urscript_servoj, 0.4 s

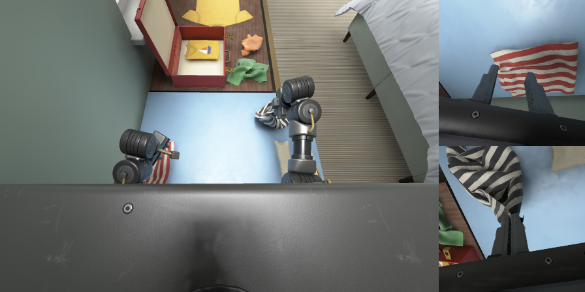R joints 16 -3 5 99 -18 -100 -77, 552 -245 977, 26 0 -96, -96 0 -26, 2. L joints -9 9 -16 129 5 -102 72, 373 219 971, 28 -1 -96, -83 51 -24, 40. Torso joints 945. Base. Head 0 66. Camera 109 0 1618, 41 0 -91, 0 -100 0
servoj([0.2859, -0.0512, 0.0804, 1.7204, -0.3133, -1.7432, -1.3378]) # right
rq_move(251) # right
servoj([-0.1590, 0.1490, -0.2746, 2.2459, 0.0889, -1.7795, 1.2623]) # left
rq_move(163) # left
set_torso([0.945])
set_base([0.000, 0.000, 0.0000])
set_head([-0.0015, 1.1529])

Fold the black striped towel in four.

servoj([0.3079, -0.0613, -0.0111, 1.9044, -0.3061, -1.7878, -1.2642]) # right
rq_move(252) # right
set_base([0.000, 0.000, 0.0001])
